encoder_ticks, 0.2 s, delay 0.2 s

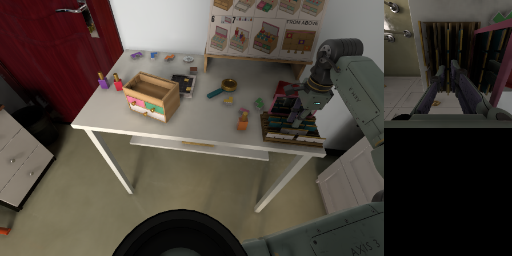R joints 91 92 -82 85 -89 98 -79, 603 -433 58, 0 0 -100, 95 -30 0, 12. Torso joints 617. Base. Camera 232 -12 542, 63 -10 -77, -16 -99 0
3087,3096,1112,3016,1039,3164,1153,12,617,0,0,2048

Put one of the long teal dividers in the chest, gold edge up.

3090,3085,1102,3022,1028,3152,1154,12,617,0,0,2048
